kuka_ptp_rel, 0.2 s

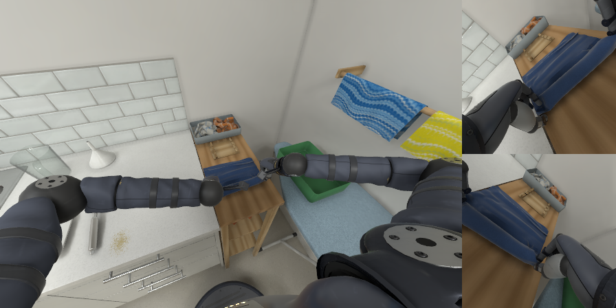R joints 47 74 -74 122 32 -54 64, 464 -304 941, 0 0 -100, 100 2 0, 0, tips 12 43 124, 17 51 126, 6 45 63, -10 43 56, -22 42 51. L joints 78 6 -110 100 36 -76 102, 463 -85 927, -1 0 -100, -99 15 1, 11, tips 15 -28 124, 15 -66 125, 6 -43 74, -10 -40 66, -21 -39 60. Torso joints 798. Base. Head -20 46. Camera 126 -28 1511, 66 -24 -72, -34 -94 0

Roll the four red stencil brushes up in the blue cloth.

L: GRIP(11.4)
